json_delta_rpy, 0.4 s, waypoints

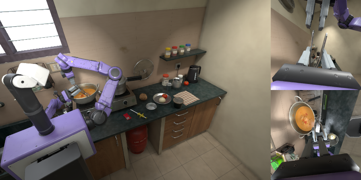R 450 -204 507, 37 -6 -93, -93 -6 -37, 22. L 465 -227 427, -10 -92 39, -93 -6 -37, 39. Base. Camera -543 -139 974, 71 -45 -55, -56 -83 -5

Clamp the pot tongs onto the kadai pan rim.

{"right": {"position": {"x": 10.5, "y": -2.3, "z": -26.0}, "rotation": {"roll": -0.4, "pitch": -0.7, "yaw": 0.5}}, "left": {"position": {"x": 1.7, "y": -1.1, "z": -2.0}, "rotation": {"roll": -0.2, "pitch": -0.1, "yaw": 0.5}, "grip": 0.31}, "base": {"forward": 0.3, "left": 0.0, "turn_left": 0.0}}
